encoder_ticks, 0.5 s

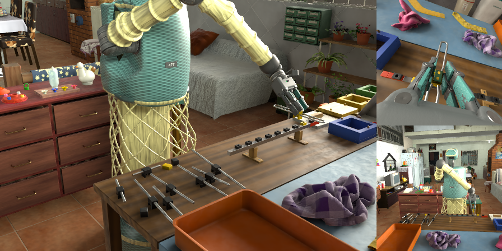R joints 120 -13 54 100 60 60 123, 714 312 157, 76 10 -64, 13 -99 -1, 21. Torso joints 637. Base. Camera 1850 -866 706, -80 47 -37, 50 87 0
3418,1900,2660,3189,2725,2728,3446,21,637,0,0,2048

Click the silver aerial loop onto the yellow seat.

3344,1884,2718,3139,2701,2800,3398,9,635,0,0,2048
